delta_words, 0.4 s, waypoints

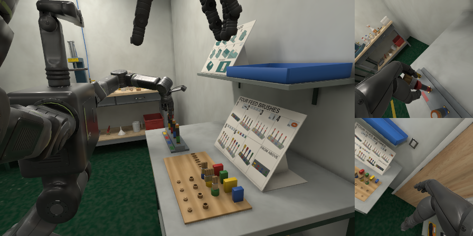R 7 -36 287, 1 100 0, 98 -1 21, 96, tips 15 -12 123, 21 106 124, 4 106 125, -13 107 122, -28 104 102. L -59 313 1136, 1 100 0, 1 0 -100, 33, tips 14 -23 125, 24 -71 126, 6 -71 126, -10 -40 66, -22 -39 60. Base. Camera 462, -2 28 96, 100 7 0

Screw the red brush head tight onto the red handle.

R right 1 L right 0 ccw 47 tipleft 1 close 9t501494500i500507500m500506500r500500500l500500500 B500500500
